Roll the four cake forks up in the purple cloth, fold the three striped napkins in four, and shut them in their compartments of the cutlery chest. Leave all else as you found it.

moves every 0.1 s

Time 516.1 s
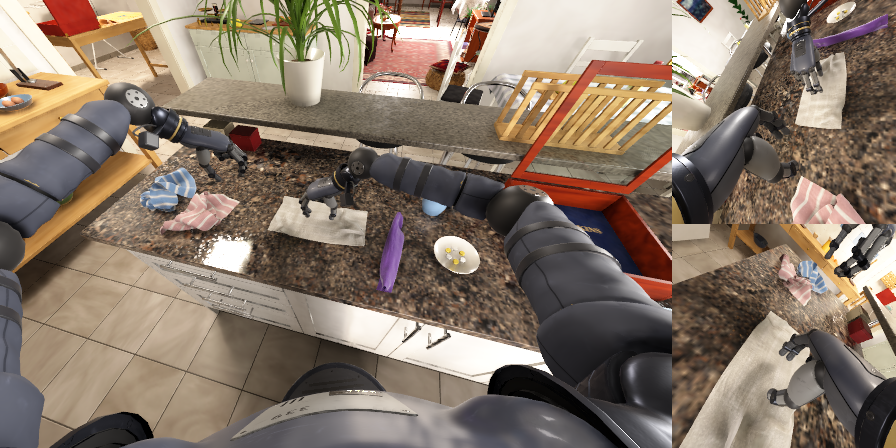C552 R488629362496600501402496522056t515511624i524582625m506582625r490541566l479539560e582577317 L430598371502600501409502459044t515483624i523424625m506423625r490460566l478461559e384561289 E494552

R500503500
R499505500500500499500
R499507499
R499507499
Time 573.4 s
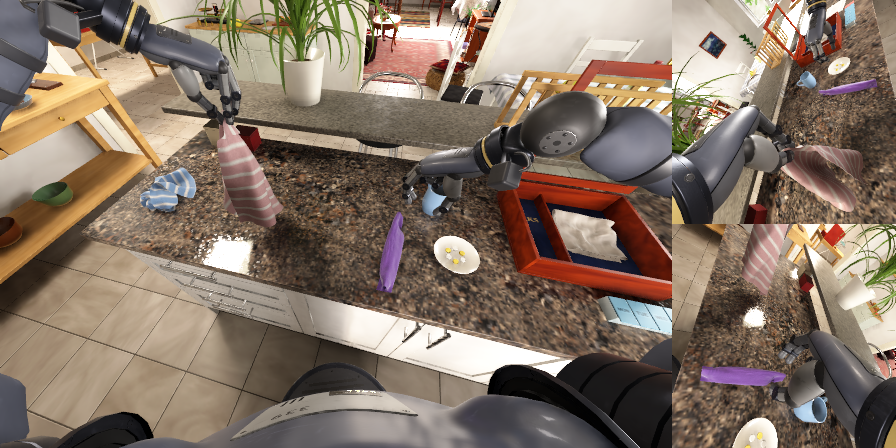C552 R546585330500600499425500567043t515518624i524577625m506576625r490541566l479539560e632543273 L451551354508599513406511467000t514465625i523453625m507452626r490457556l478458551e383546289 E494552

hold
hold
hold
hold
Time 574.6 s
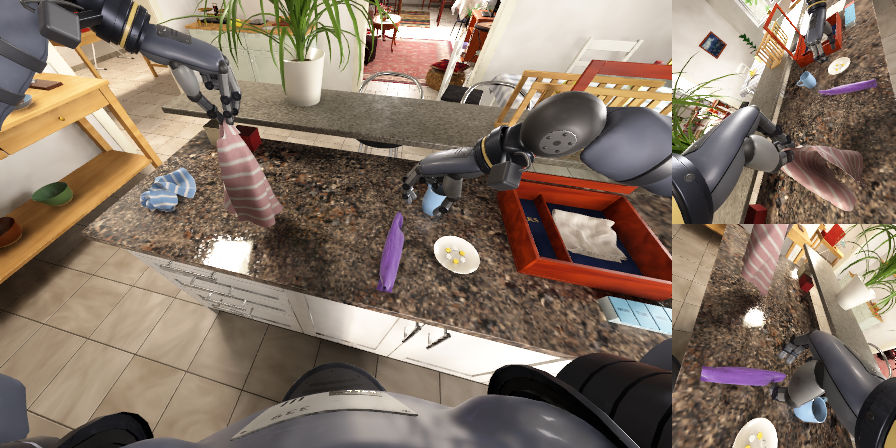C552 R546585330500600499425500567043t515518624i524577625m506576625r490541566l479539560e632543273 L451551354508599513406511467000t514465625i523453625m507452626r490457556l478458551e383546289 E494552

hold
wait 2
R495500499502498500500t500504500i500496500m500496500 L500500500501498500500
R490501498503497500500 L500500501501496500500
R484502497504495500500t500504500i500496500m500496500 L500499501500493500500
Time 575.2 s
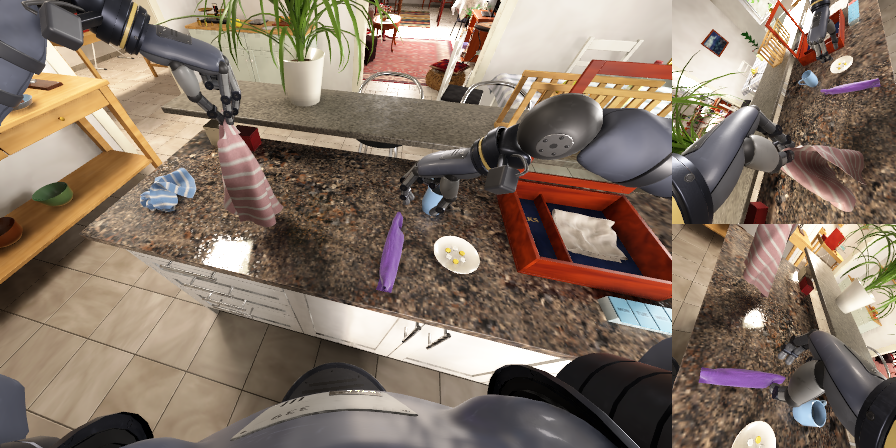C552 R544585330500600502424499565038t515520624i524574625m506573625r490541566l479539560e631542274 L451551354507599514407512465000t514465625i523453625m507452626r490457556l478458551e383546288 E494552

R480502497505494500500t500504500i500496500m500496500 L501499502500491500500
R478502497506493500500t500502500i500499500m500499500 L501499502500490500500
R478503497506493500500t501507499i500497500m500497499r500500498l500500498 L501499502500490500500
R478503497506493500500t501500500i500500501m501500500r499500500l500500499 L501499502500490500500
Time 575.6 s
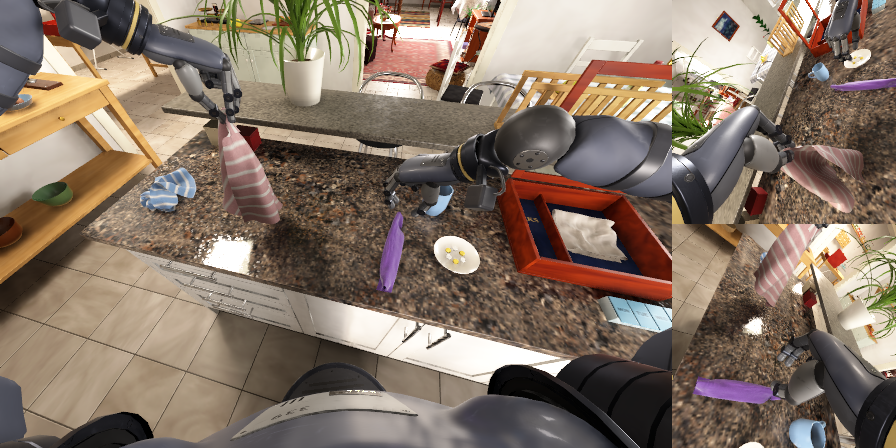C552 R535586329500600510418494557031t515524624i524571625m506570625r490541566l479539560e629541279 L452551355505599514413512452000t514465625i523453625m507452626r490457556l478458551e382545287 E494552

R478502497506493500500t501506499i500497499m500497499r500500499 L501500502500490500500
R478503497506494500500t500497501i501500500m500501501r500500501l500500501 L500500502500490500500
R478503497506494500500t500505499i500497499m500498500r500499500l501500500e489493516 L500499501500490500500
R478503497506493500500t499497501i500502501m500502501r500500501l500500501e488493516 L501499501501490500500
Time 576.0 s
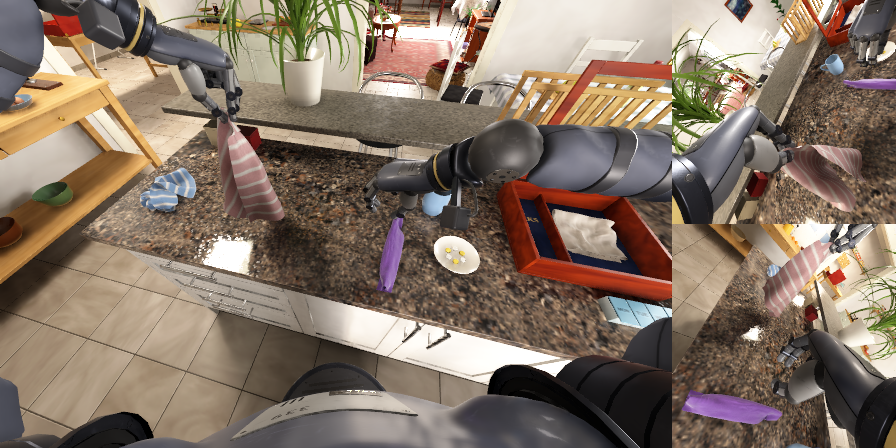C552 R525588328498598519413490547028t516526624i524569625m506569625r490540566l479539559e624539287 L452551356503599515421511439000t514465625i523453625m507452626r490457556l478458551e381543286 E494552

R478502497506493500500i500500501m500500501e488495516 L501499502501490500500
R478503496506493501500e486497516 L501500502500491500500
R478503497506493501500i500499500 L501499502500491500500
R478503497506493500500 L501499502500490500500
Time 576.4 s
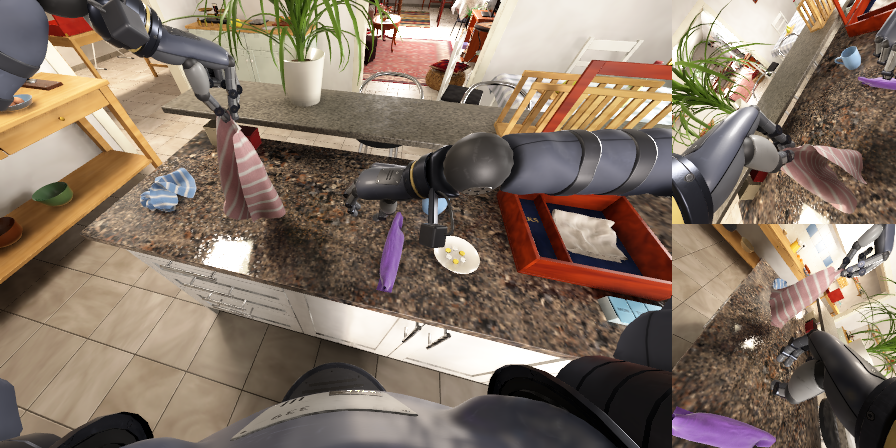C552 R515589328496596527408486537030t515524625i524569626m506569626r490540566l478539560e619537294 L452551357501599516431512429000t514465625i523453625m507452626r490457556l478458551e381542286 E494552

R478503497506494500500 L501499502500490500500
R479503497506494500500 L501500502500490500500
R479503497506493500500 L501500502500490501500
R480504498507493500500 L501499502500490501500
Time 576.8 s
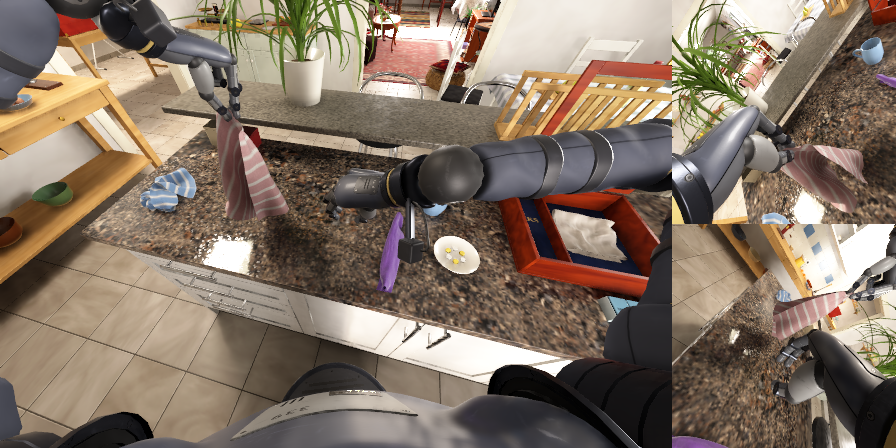C552 R505590327493593535405483526030t515524625i524569626m506569626r490540566l478539560e612537301 L452551358498599515443512419000t514465625i523453625m507452626r490457556l478458551e383540287 E494552

R481506498507494499500 L501499502500490500500
R482507499507494498500 L501499502500490500500e502492500
R482507499507494498500 L501499502500490500500
R483508499508494498500 L501499502500491500500
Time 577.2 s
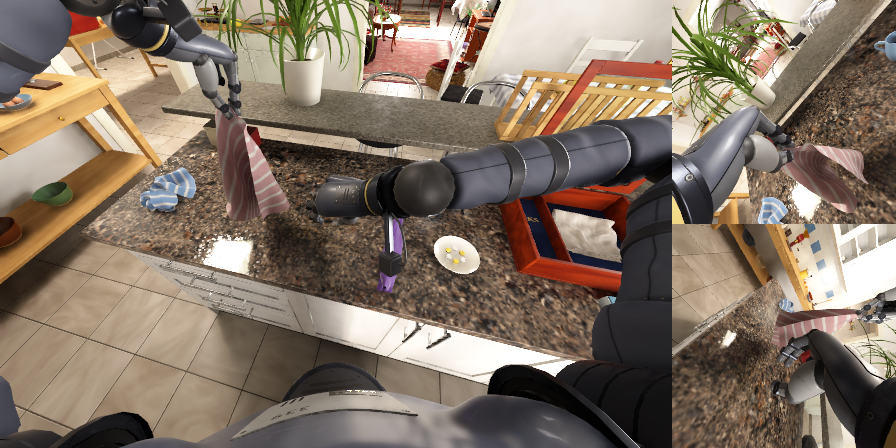C552 R497592327492589544403484515030t515524625i524569626m506569626r490540566l478539560e604538308 L453550359496599515456512411000t514465625i523453625m507452626r490457556l478458551e384537287 E494552

R483508499508494497500 L501500501500491500500
R483508499507494497500e480500513 L501499502500490500500
R483508499507494498500 L501499502501490500500
R483508499507494498500 L501499502500490500500
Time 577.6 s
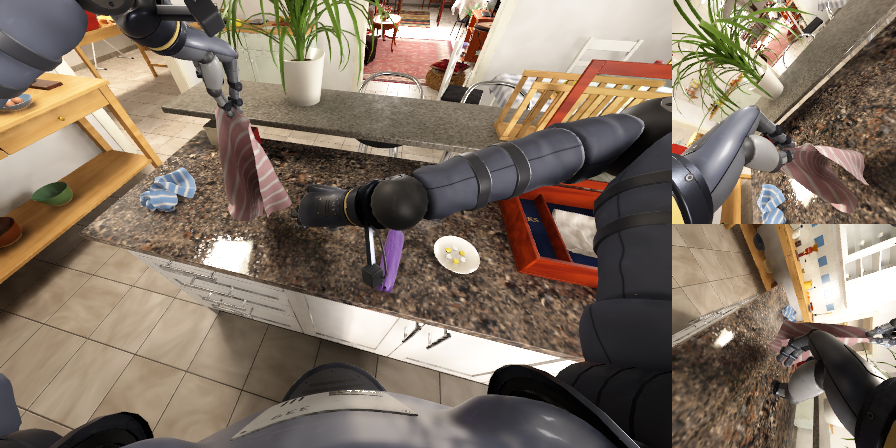C552 R490596327491584553401486505030t515524625i524569626m506569626r490540566l478539560e596540314 L453550360494599515469512406000t514465625i523453625m507452626r490457556l478458551e386535289 E494552

R483508498507494497500 L501500502500490501500
R484508499508494497500 L501500502500490501500
R484508499508494498500 L501499502500490500500
R483508499507495498500 L500499502500490500500
